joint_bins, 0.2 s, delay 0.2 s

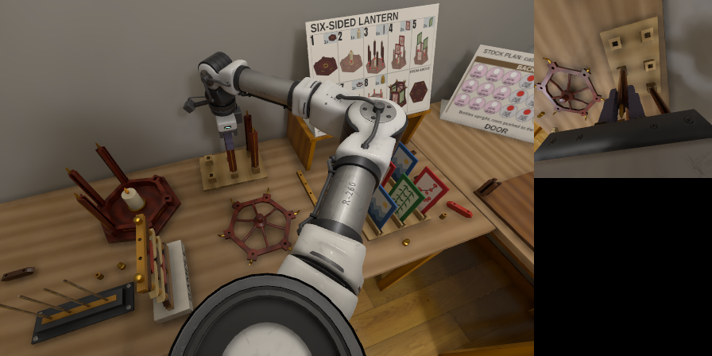R joints 34 95 -93 92 -86 87 -48, 781 113 163, 0 0 -100, 96 26 0, 17. Torso joints 676. Base. Head 0 52. Camera 245 0 680, 62 0 -79, 0 -100 0

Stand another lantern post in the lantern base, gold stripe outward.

127 135 134 126 135 135 125 0 128 128 128 128 128 128
